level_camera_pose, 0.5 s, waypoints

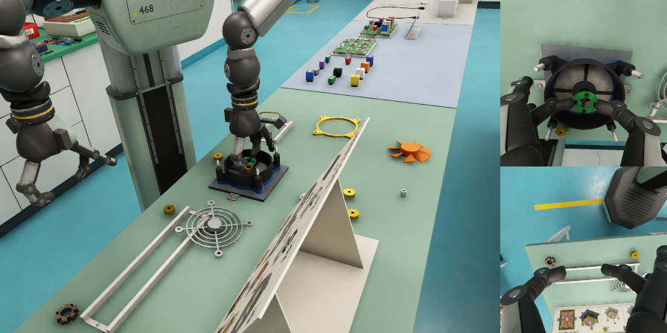R -367 408 590, 0 100 1, 47 -1 88, 48, tips 0 -34 129, 23 103 129, 0 32 131, -23 99 132. L -42 522 831, -1 100 -1, -46 -2 -89, 28, tips 0 25 129, 23 -82 143, 0 -21 131, -23 -83 143. Base. Camera 573, -4 54 84, 100 8 0
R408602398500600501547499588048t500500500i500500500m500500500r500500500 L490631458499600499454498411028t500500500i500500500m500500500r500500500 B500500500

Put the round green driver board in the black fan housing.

R408602398500600501547500588049i500501500m500501500r500504496 L489633458499600498454498411014t500497499m500505498
